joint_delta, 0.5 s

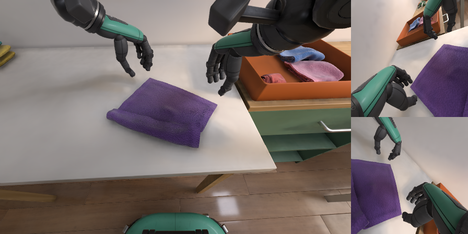R joints 111 56 -68 132 72 -87 58, 493 -104 888, 2 0 -100, 96 28 2, 32, tips 15 24 124, 21 71 126, 4 71 125, -12 72 122, -28 74 109. L joints -33 129 63 106 113 -48 -2, 577 106 876, 1 -3 -100, -63 77 -3, 33, tips 15 -23 124, 21 -71 125, 4 -71 125, -12 -72 121, -28 -74 109. Torso joints 82. Base. Head 0 32. Camera 245 0 1087, 59 0 -80, 0 -100 0

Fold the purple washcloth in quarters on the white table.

R487428442515397387724500t500500500i500500500m500500500r500500500l500499500 L471538482482475542515501t500499500i500501500m500500500r500500500l500500500 B500500500
